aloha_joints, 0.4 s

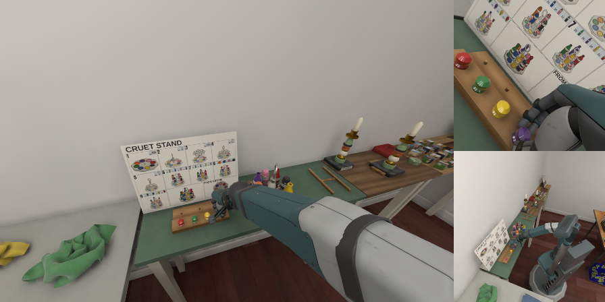R joints -55 4 120 18 0, 331 407 41, 0 0 -100, 58 81 0, 17, tips 15 29 125, 24 61 126, 7 62 125. Torso joints 399. Base. Camera 19 214 570, 74 38 -55, 46 -89 0
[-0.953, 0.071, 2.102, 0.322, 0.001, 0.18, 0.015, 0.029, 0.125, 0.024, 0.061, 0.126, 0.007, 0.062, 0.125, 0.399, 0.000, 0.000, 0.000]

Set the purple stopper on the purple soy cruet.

[-0.953, 0.059, 2.092, 0.344, 0.001, 0.00, 0.016, 0.043, 0.121, 0.023, 0.056, 0.124, 0.007, 0.054, 0.123, 0.399, 0.000, 0.000, 0.000]
